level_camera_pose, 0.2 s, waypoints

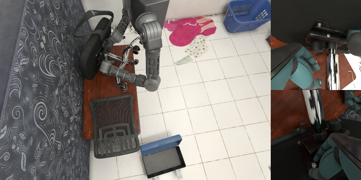R -252 1150 858, -53 45 72, -31 69 -66, 10, tips 15 29 124, 15 65 126, 6 43 74, -10 40 66. L -190 1173 676, 53 62 58, 82 -55 -17, 22, tips 15 -29 124, 21 -66 126, 4 -66 125, -12 -66 122. Base. Camera 1839, 1 94 34, 100 -1 0
R437788465447545572469569434010t500500500i500500500m500500500r500500500 L452793419553562558582445483022t500500500i500500500m500500500r500500500 B500500500

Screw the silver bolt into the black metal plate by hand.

R437788465447545572469568434011 Lt500501499
